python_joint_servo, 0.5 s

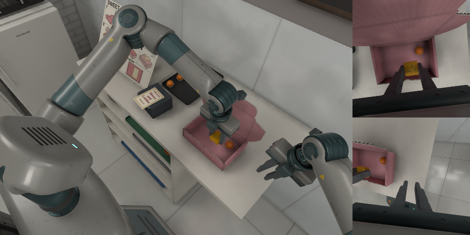R joints 98 56 -82 112 -73 89 -121, 541 -252 112, 0 26 -97, -1 -97 -26, 22. L joints 116 9 -106 104 -76 74 -90, 544 -50 95, 15 1 -99, 0 -100 -1, 39. Torso joints 558. Camera 128 -266 819, 41 43 -80, 72 -69 0
right.servo_j([1.703, 0.981, -1.433, 1.962, -1.271, 1.547, -2.120])
right.gripper.move(0.022)
left.servo_j([2.033, 0.156, -1.854, 1.812, -1.319, 1.287, -1.571])
left.gripper.move(0.039)
torso.move(0.558)

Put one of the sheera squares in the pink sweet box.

left.servo_j([2.025, 0.079, -1.840, 1.745, -1.311, 1.286, -1.557])
left.gripper.move(0.037)
